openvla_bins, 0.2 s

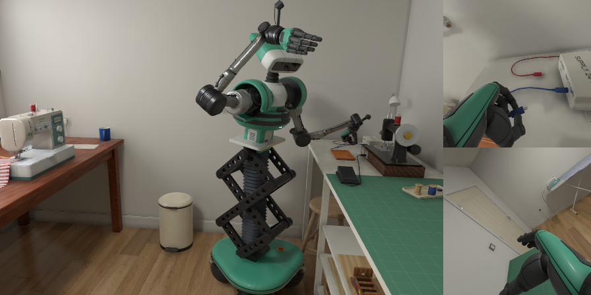R 315 -357 1154, 92 29 -28, -36 31 -88, 96, tips 15 -12 123, 21 106 124, 4 106 125, -13 107 122, -28 104 102. L 828 -20 2202, 33 88 35, 36 23 -90, 1, tips 18 -34 106, 18 -57 107, 7 -43 65, -9 -41 58, -21 -40 52. Base. Camera 555, 1 -97 -25

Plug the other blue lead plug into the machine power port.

128 128 128 128 128 128 255 128 128 128 128 128 128 128 128 128 128 128 128 128 128 128 116 126 104 128 154 135 0 129 125 126 129 131 126 128 128 127 128 127 127 128 127 127 128 128 128
